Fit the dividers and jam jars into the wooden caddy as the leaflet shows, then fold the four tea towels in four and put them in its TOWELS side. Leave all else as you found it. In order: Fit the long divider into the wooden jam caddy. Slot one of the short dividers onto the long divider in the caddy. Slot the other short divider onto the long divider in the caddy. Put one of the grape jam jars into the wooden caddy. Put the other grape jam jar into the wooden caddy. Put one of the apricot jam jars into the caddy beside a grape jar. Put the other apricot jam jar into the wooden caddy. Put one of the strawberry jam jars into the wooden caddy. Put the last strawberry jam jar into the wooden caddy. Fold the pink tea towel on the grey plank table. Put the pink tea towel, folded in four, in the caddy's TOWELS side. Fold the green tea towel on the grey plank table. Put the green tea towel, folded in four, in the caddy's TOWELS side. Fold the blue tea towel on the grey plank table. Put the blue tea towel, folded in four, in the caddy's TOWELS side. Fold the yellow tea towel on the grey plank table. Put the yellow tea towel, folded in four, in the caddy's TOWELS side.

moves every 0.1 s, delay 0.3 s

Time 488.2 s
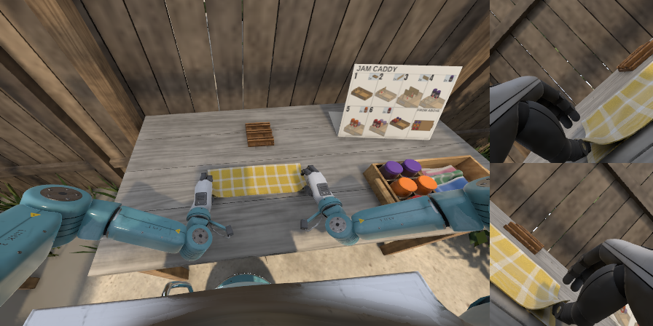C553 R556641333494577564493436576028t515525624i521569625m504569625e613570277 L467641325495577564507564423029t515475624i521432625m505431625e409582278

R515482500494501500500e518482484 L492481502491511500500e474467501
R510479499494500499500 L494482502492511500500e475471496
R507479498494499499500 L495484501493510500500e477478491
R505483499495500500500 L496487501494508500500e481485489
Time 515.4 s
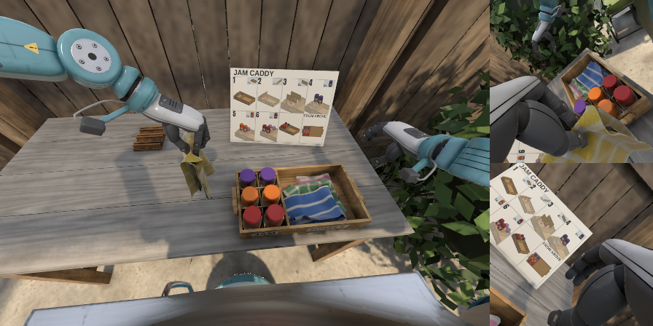C553 R589594329497594534492466594050t515514624i521579625m504579625e632540233 L471579315502600500401502489000t515466625i521451625m503451625e391505274

B499455501
B499460501
B499466500
B499472500
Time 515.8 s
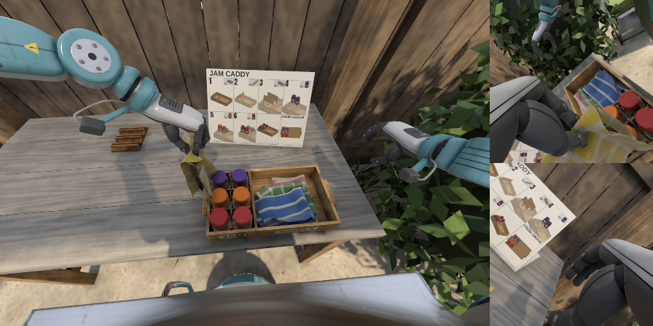C553 R589594329497594534492466594050t515514624i521579625m504579625e633540233 L471579315502600500401502489000t515466625i521451625m503451625e392505274

B499478500
B500485501
B500491500
hold
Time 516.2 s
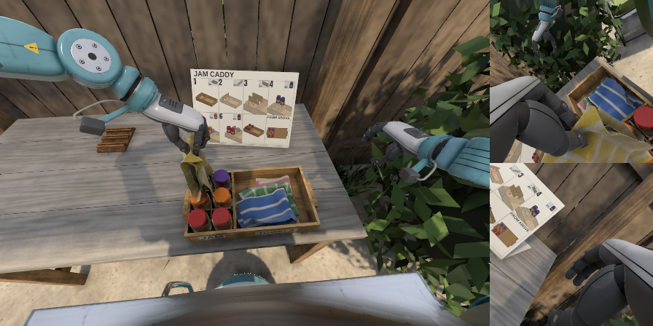C553 R589594329497594534492466594050t515514624i521579625m504579625e634540234 L471579315502600500401502489000t515466625i521451625m503451625e393505274

hold
hold
hold
hold
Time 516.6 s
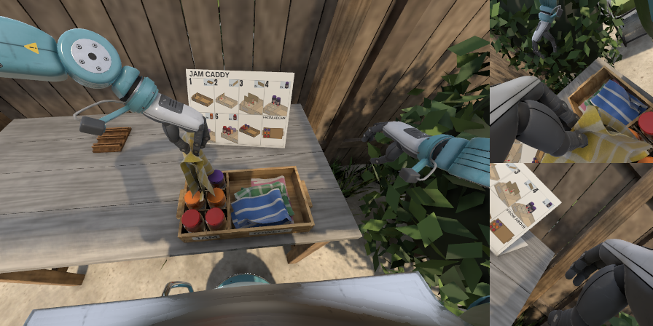C553 R589594329497594534492466594050t515514624i521579625m504579625e635540234 L471579315502600500401502489000t515466625i521451625m503451625e394505274

hold
hold
hold
hold
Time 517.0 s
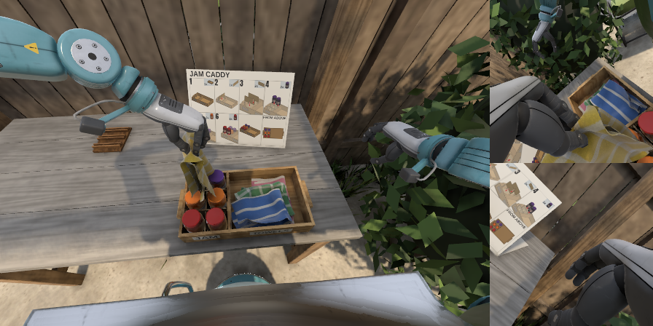C553 R589594329497594534492466594050t515514624i521579625m504579625e635540234 L471579315502600500401502489000t515466625i521451625m503451625e394505274

hold
hold
hold
hold
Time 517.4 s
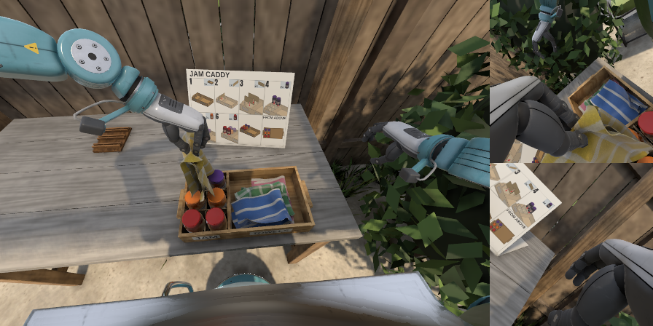C553 R589594329497594534492466594050t515514624i521579625m504579625e635540234 L471579315502600500401502489000t515466625i521451625m503451625e394505274

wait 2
L500501500
L502504499
L504509499500501501500
L507515498
L510520498500502502500
L516522498
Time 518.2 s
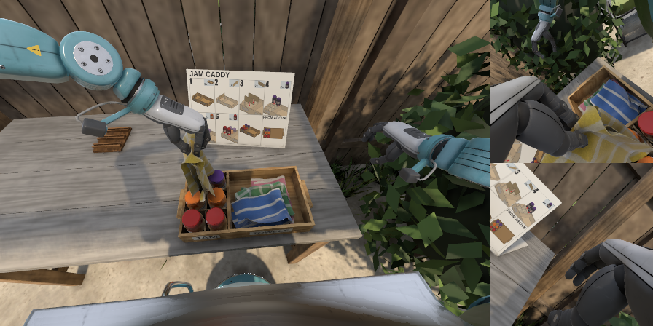C553 R589594329497594534492466594050t515514624i521579625m504579625e635540234 L471581315502600500401502489000t515466625i521451625m503451625e394506275

L521522499500501502500
L525521500500500502500
L526521500500500502500
L526521500500500502500
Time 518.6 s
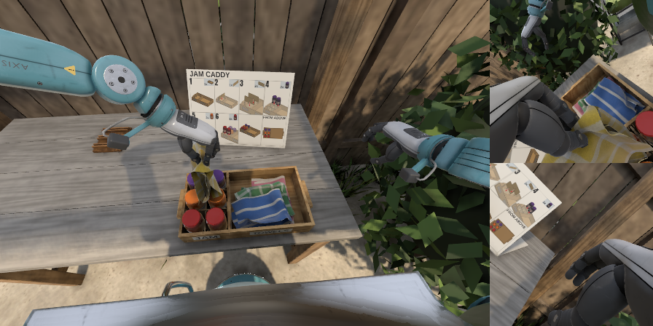C553 R589594329497594534492466594050t515514624i521579625m504579625e635540234 L476589315500600500400500492000t515466625i521451625m503451625e399507279

L526521500500500502500
L527520501500500502500
L527520501500500502500
L527520501501500502500
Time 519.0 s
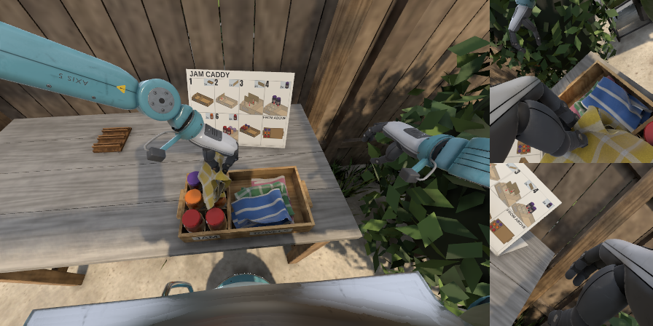C553 R589594329497594534492466594050t515514624i521579625m504579625e635540234 L487598314496600499400496492000t515466625i521451625m503451625e411508287

L527520501501500502500
L527520502500500503500
L527520502500500503500
L527520502500500503500
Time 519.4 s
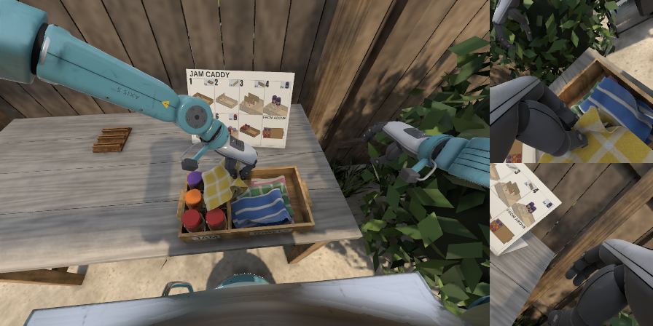C553 R589594329497594534492466594050t515514624i521579625m504579625e635540234 L498606315493600500401493492000t515466625i521451625m503451625e426510293

L526520502500500502500e526519506
L526520502500499502500e523523506
L526521502500499502500e521525504
L526521502500500503500e521527503
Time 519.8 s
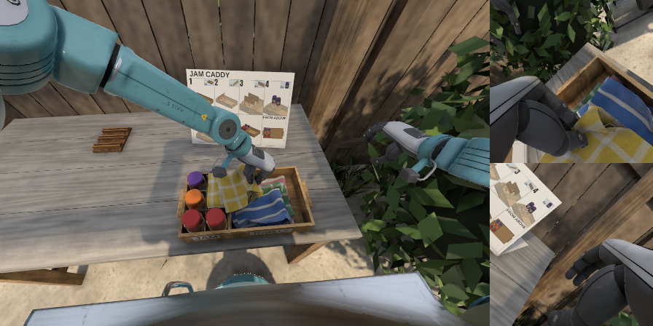C553 R589594329497594534492466594050t515514624i521579625m504579625e635540234 L509615316489599499401489492000t515466625i521451625m503451625e441515296

L526521501e519529502
L526521501500500502500e519532501
L525520502500500502500e518533499
L523517502e516531498
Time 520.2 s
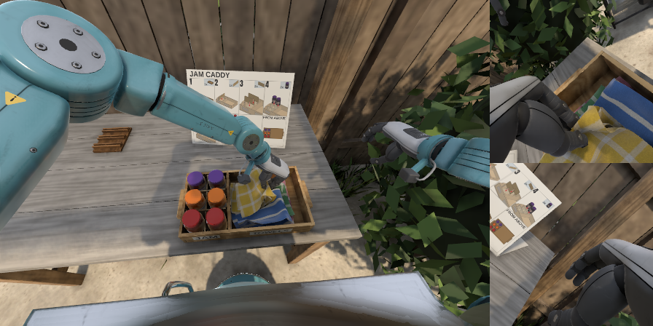C553 R589595329497594534492466594050t515514624i521579625m504579625e635540234 L520624317485599498402485492000t515466625i521451625m503451625e450526298

L520513502e513526497
L516510501e510520497
L511506501e507513497
L505503500e502506498
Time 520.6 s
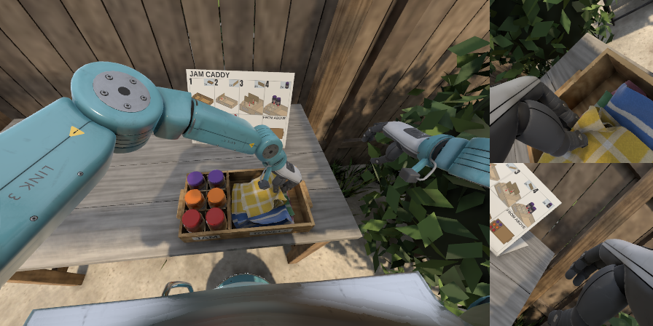C553 R589594329497594534492466594050t515514624i521579625m504579625e635539234 L530631317483598498402483492000t515466625i521451625m503451625e457539298

hold
hold
hold
hold
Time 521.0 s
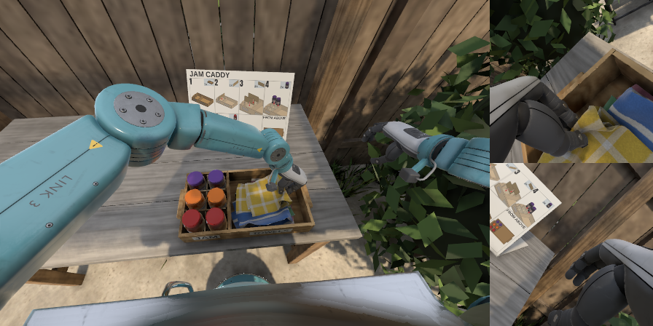C553 R589594329497594534492466594050t515514624i521579625m504579625e635540234 L534633317483599498402483492000t515466625i521451625m503451625e460546297

hold
L499500501
hold
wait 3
Lt504465485i497520490m502510495
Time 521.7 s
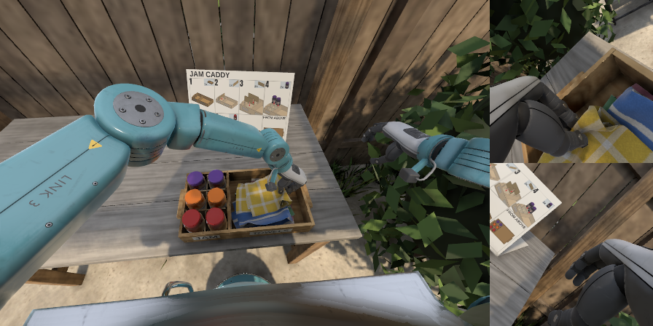C553 R589594329497594534492466594050t515514624i521579625m504579625e635540234 L533633318483599498402483492000t515466625i521451625m503451625e460546297

Lt502481493i499503498m501499498
Lt500500498i500488500m501487500
Lt500508499i500484501m502483500
Lt500511500i500481500m502484500
Lt500510501i500488499
Lt500504500i500496499m501497500
Lt500501500i500501499
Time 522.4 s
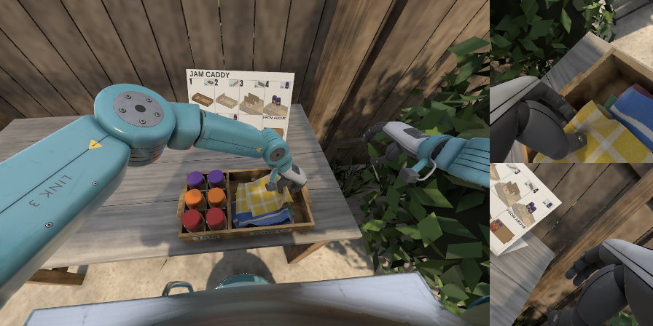C553 R589594329497594534492466594050t515514624i521579625m504579625e635540234 L533633318483599498402483492015t515468624i521439626m503438625e460546297

Lt500499500i500502500m500501500
hold
hold
hold
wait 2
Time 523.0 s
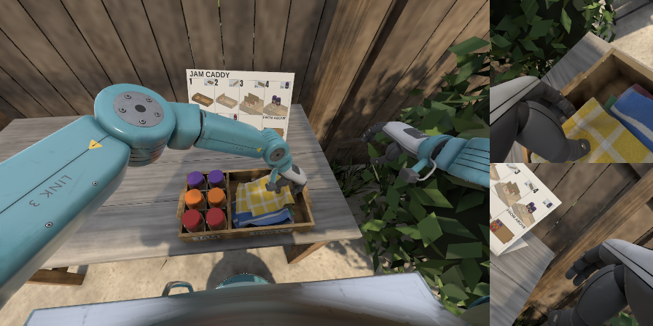C553 R589594329497594534492466594050t515514624i521579625m504579625e635540234 L533633318483599498402483492026t515474624i521432625m504432625e460546297

L500498500
L500495500
L500490500500500499500e493497502
L500485499500500498500e488497503
L498482499500500498500e485497504
L495481499500500497500e481496504
L489485497501500496500e475499505
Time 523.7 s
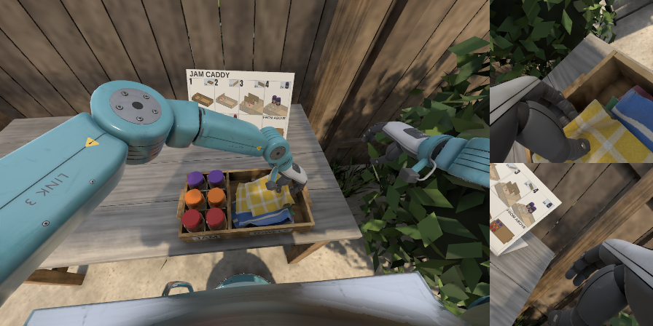C553 R589594329497594534492466594050t515514624i521579625m504579625e635540234 L534631318484599499402483492026t515474624i521432625m504432625e459545297

L483491496501500495500e468501504
L478497494500500494500
L475499493500500493500e470489502
L475502492500500493500e476482501
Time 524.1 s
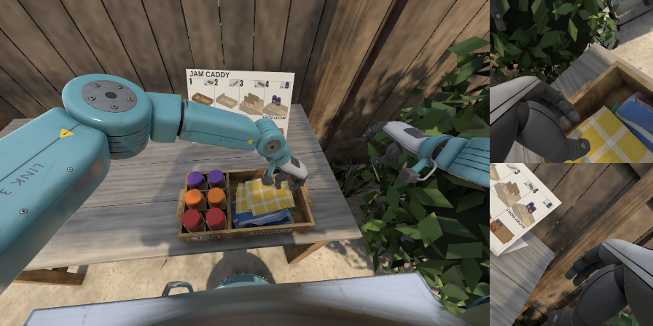C553 R589594329497594534492466594050t515514624i521579625m504579625e635540234 L531624317488599499401488491026t515474624i521432625m504432625e451543299

L476505493500500493500e479486500
L480510494500500494500
L485512496500500495500
L490513497500500496500e484516498
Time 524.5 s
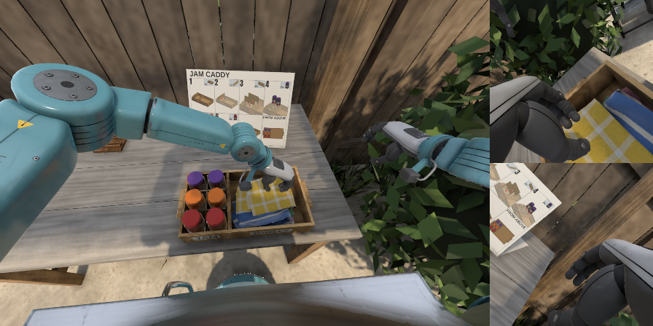C553 R589594329497594534492466594050t515514624i521579625m504579625e635540234 L522623314497600500400497491026t515474624i521432625m504432625e439539300

L493510498500500497500e486517498
L496506499500500498500e491512498
Le496505499
hold
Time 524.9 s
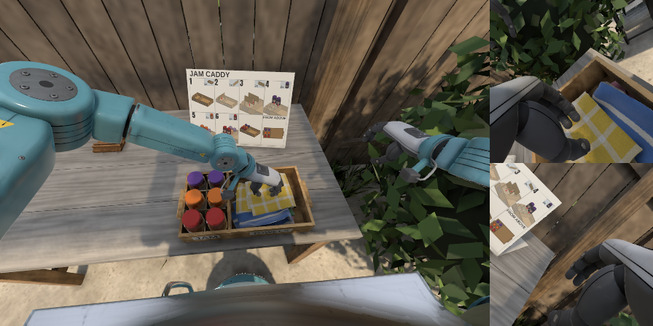C553 R589594329497594534492466594050t515514624i521579625m504579625e635540233 L516628312505600500401505491026t515474624i521432625m504432625e431541299

hold
L500500500
L500501500
L500504500
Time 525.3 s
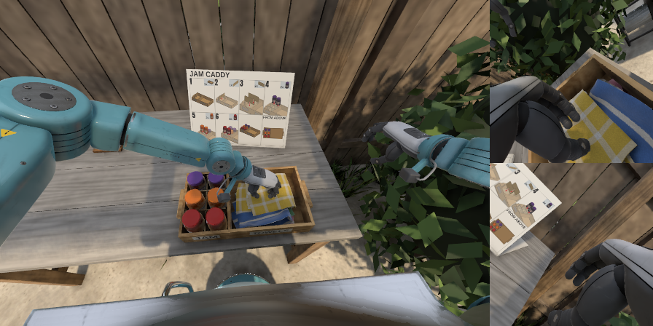C553 R589594329497594534492466594050t515514624i521579625m504579625e635540234 L515629312507600500401507491026t515474624i521432625m504432625e429544299

L501508501e499511499
L501513502500500501500e497519497
L500517502e498524496
L500518502500500501500e498525495
L500518502e499525495
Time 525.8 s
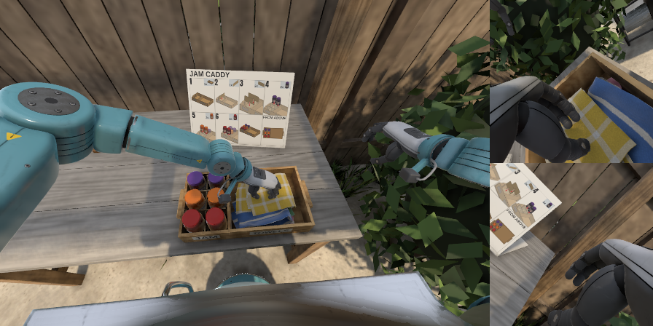C553 R589594329497594534492466594050t515514624i521579625m504579625e635540234 L515631312507600500401507492026t515474624i521432625m504432625e429546299

L500514501e499520495
L500510500e499514496
L498505501e498507498
L496503501e496503499
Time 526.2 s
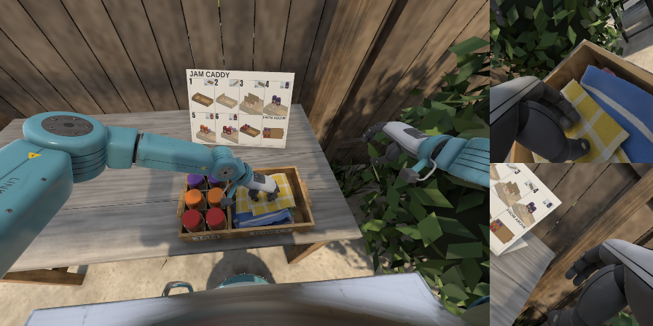C553 R589594329497594534492466594050t515514624i521579625m504579625e635540234 L515639313506600500401506491026t515474624i521432625m504432625e428556297

L493501501
L490501501
L488502501
L487502501t500502501
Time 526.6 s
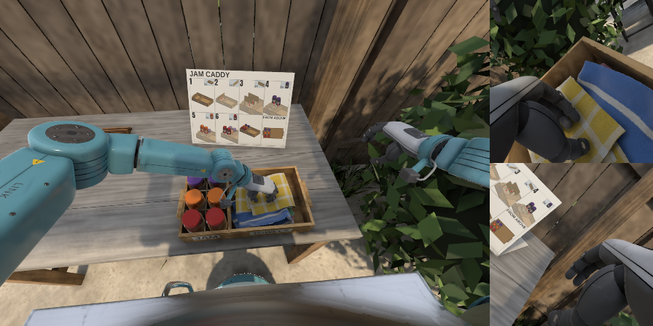C553 R589594329497594534492466594050t515514624i521579625m504579625e635540234 L514641313506600500401506491025t515473624i521432625m504432625e427560296

L488502501m499501501
L490501501t500503501
L492501501
L494501501i500501501
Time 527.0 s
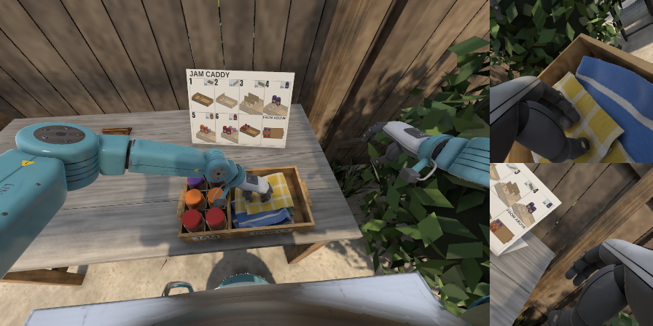C553 R589594329497594534492466594050t515514624i521579625m504579625e635540234 L509641314506600501401506491025t515472624i521432625m504432625e423560295

Lt500503500m500500499
hold
Lt500503500m501500499
Lt500503500
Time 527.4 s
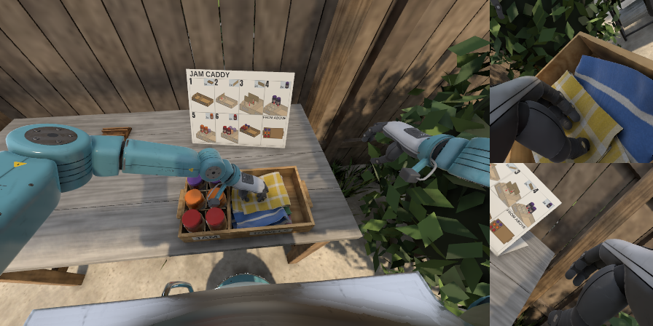C553 R589594329497594534492466594050t515514624i521579625m504579625e635540234 L507641314506600500401506491025t515473625i521432626m503433626e420560294

hold
L500498500t501508500i499495499m500495500
L500492500t501515500i499488499m500489500
L500482501t501518500i499485499m500488501
L500472501t500513500i500490500
L499466500500499500500t499502500i501497500
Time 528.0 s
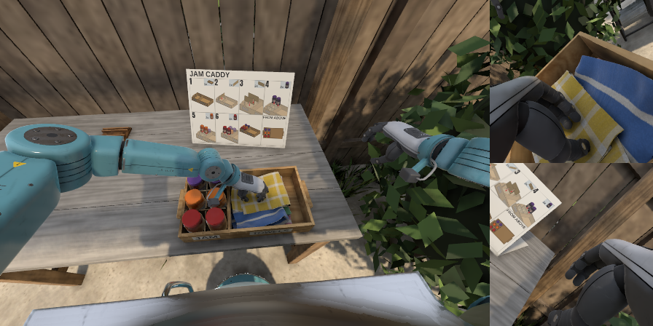C553 R589594329497594534492466594050t515514624i521579625m504579625e635540234 L507641314506600500401506492028t515475624i521432626m504432625e420560294

L496463500500496500500t499496500i501501500m500499500
L500467496500496498500e483501494
L502478495500497497500e480545481
L492490502500495499500t500498500i500501500e482568471
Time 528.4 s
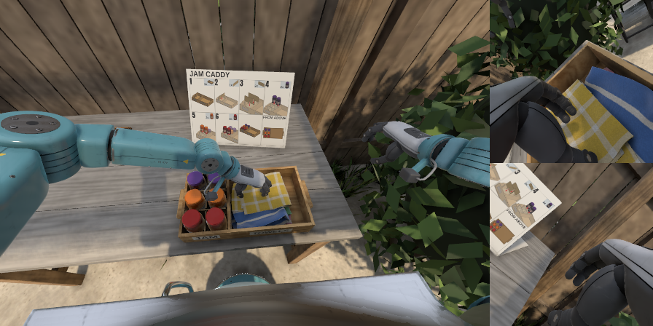C553 R589594329497594534492466594050t515514624i521579625m504579625e635540234 L506630314506600500401506491056t516491624i521419625m504421626e418553295

L485494507500493501500t500499500e487550474
L488494505501493500500e492527483
L494492501501495499500e496520487
L494492501500495499500e499524486
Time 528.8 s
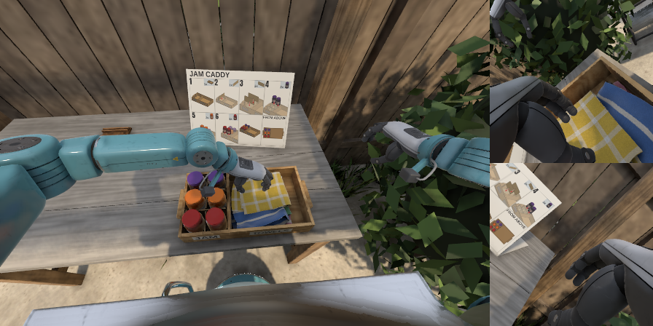C553 R589594329497594534492466594050t515514624i521579625m504579625e635540234 L505621314508600501401508485051t515486624i521420625m504421626e410565289

L491487501500493499500e504537477
L485480502501488498500e512550466
L480476503502484498500e521553461
L477474504501482498500e528546464
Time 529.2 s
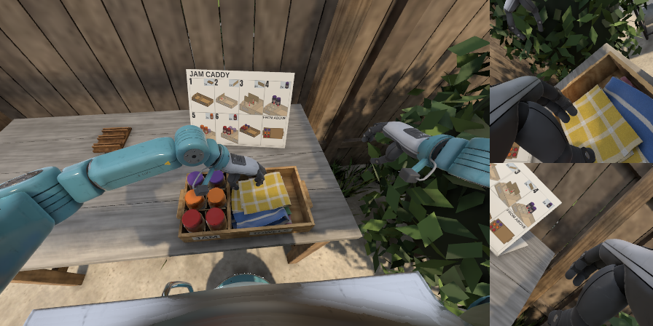C553 R589594329497594534492466594050t515514624i521579625m504579625e635540234 L501617315508600502403508476050t515486624i521421625m504421626e408576282

L475475504501482498500e530536470
L472478503501483498500e527527474
L467483501502483498500e519520476
L462488500502483498500e509515476
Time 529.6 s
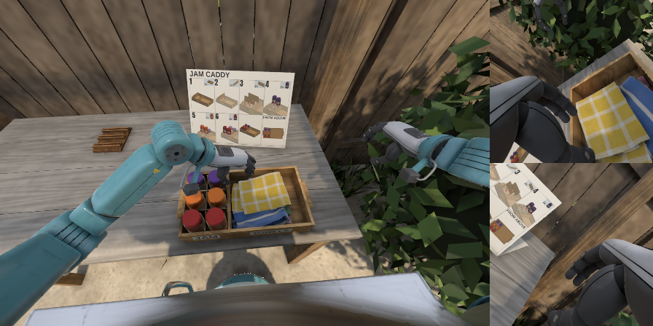C553 R589594329497594534492466594050t515514624i521579625m504579625e635540234 L494608316510599505410512458050t515486624i521421625m504421626e415596268

L458492500503483499500e502512477
L456493501503483499500e499509478
L456494500503483499500e498508480
L456494500502483499500e498506482
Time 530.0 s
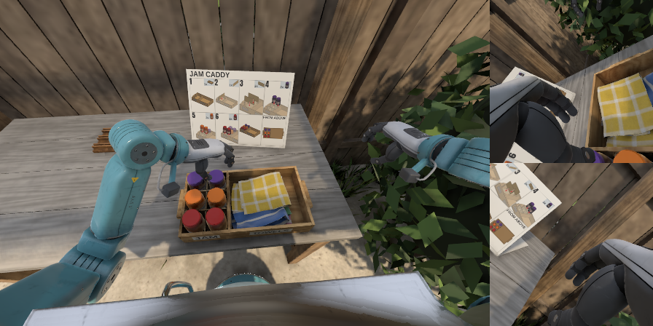C553 R589594329497594534492466594050t515514624i521579625m504579625e635540234 L480601317512599510424516437050t515486624i521421625m504421626e423605257

L456494500502483499500e498505484
L455493501503483499500e499504486
L455494500503483499500e500504488
L455494500502483499500e500503490
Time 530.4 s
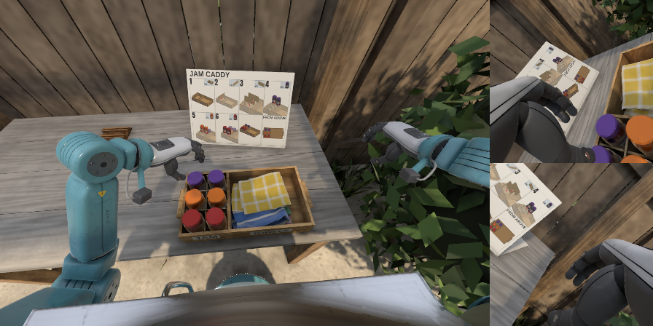C553 R589594329497594534492466594050t515514624i521579625m504579625e635540234 L461599317511598516442519421050t515486624i521421625m504421626e422609248

L459495500502484499500e500501492
L464495501502486499500e500501495
L471497500501489500500e500501497
L480497500501492500500
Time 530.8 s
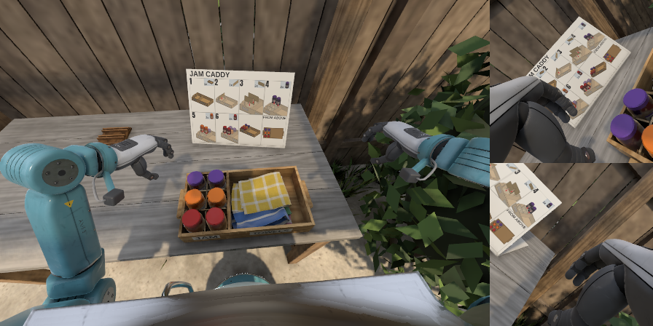C553 R589594329497594534492466594050t515514624i521579625m504579625e635540233 L442596318508597522464523410050t515486624i521421625m504421626e422610242

L488498500501495500500
hold
hold
hold
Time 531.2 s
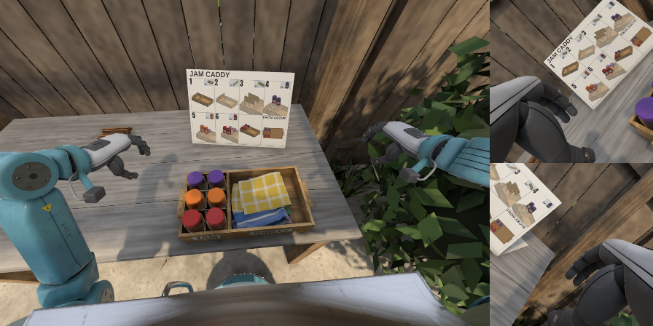C553 R589594329497594534492466594050t515514624i521579625m504579625e635540234 L429595318506597525479526406050t515486624i521421625m504421626e422611240

hold
hold
hold
hold
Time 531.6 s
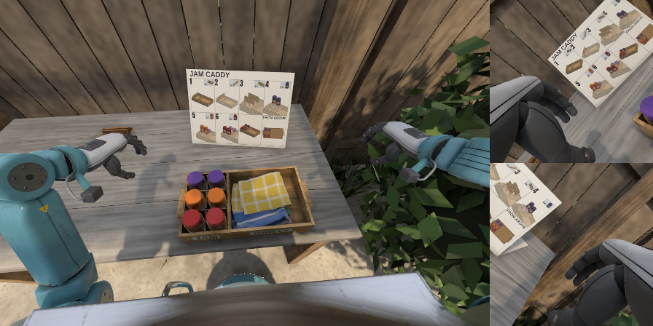C553 R589594329497594534492466594050t515514624i521579625m504579625e635540234 L428594318505597526481526405050t515486624i521421625m504421626e422611240

hold
hold
hold
hold
